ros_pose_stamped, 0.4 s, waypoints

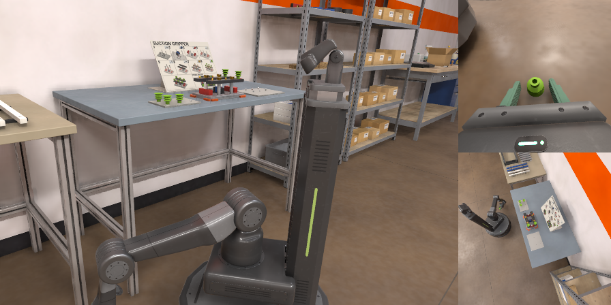R 375 338 24, -71 33 -62, 41 91 0, 58. Base. Camera -16 1001 1153, 13 -94 -33, -99 -15 5
pose: {position: {x: 0.3752, y: 0.3385, z: 0.0242}, orientation: {x: -0.190, y: -0.879, z: -0.093, w: 0.427}}
gripper: {position: 0.0584}
base: {forward: 0.0000, left: 0.0000, turn_left: 0.000}

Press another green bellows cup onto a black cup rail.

pose: {position: {x: 0.3751, y: 0.3403, z: 0.0215}, orientation: {x: -0.187, y: -0.882, z: -0.090, w: 0.423}}
base: {forward: 0.0000, left: 0.0003, turn_left: 0.000}
